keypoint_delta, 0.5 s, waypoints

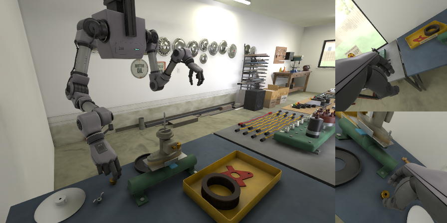R -221 415 526, 4 100 4, 70 0 -71, 41, tips 15 19 124, 23 75 126, 5 75 126, -11 40 66, -27 38 59. L 185 138 1081, 0 100 0, -76 0 65, 36, tips 15 -21 125, 23 -72 126, 5 -73 126, -11 -40 66, -27 -38 59. Base. Camera 466, 0 30 96, 100 1 0

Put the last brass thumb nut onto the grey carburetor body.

R500531500496499503503499497t500500501i500500500m500500500r500500500l500500500 L500500500t500500500i500500500r500500500l500500500 B500500500
